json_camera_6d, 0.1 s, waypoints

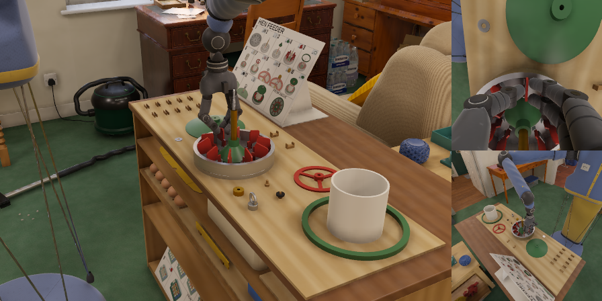R -15 -70 1516, 4 88 47, 89 -25 39, 5, tips 0 -15 176, 15 13 177, -15 13 178. Base. Camera 706, -1 -89 -46
{"arm": {"position": [-0.015, -0.070, 1.516], "rotation": [-0.459, -0.399, 0.794, 0.887, -0.248, 0.389], "gripper": 0.005, "thumb": [0.000, -0.015, 0.176], "index": [0.015, 0.013, 0.177], "middle": [-0.015, 0.013, 0.178]}, "base": [0.000, 0.000, 0.000]}

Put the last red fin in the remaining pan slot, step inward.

{"arm": {"position": [-0.017, -0.091, 1.504], "rotation": [-0.459, -0.397, 0.794, 0.887, -0.248, 0.389], "gripper": 0.012, "thumb": [0.000, -0.018, 0.176], "index": [0.015, 0.017, 0.178], "middle": [-0.015, 0.017, 0.178]}, "base": [0.000, 0.001, 0.000]}
